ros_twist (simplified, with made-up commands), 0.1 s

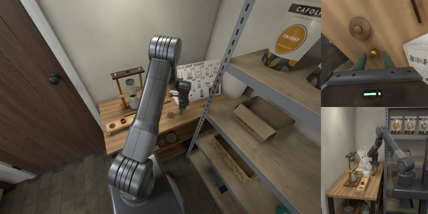R 395 -441 750, -1 0 -100, 86 -51 -1, 47. Base. Camera -97 -37 1458, 62 -29 -73, -43 -90 0

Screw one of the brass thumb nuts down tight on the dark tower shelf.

twist: {linear: {x: 0.002, y: 0.001, z: -0.053}, angular: {x: -0.01, y: -0.05, z: 0.00}}
gripper: {position: 0.047}
cmd_vel: {linear: {x: 0.000, y: 0.000}, angular: {z: 0.00}}
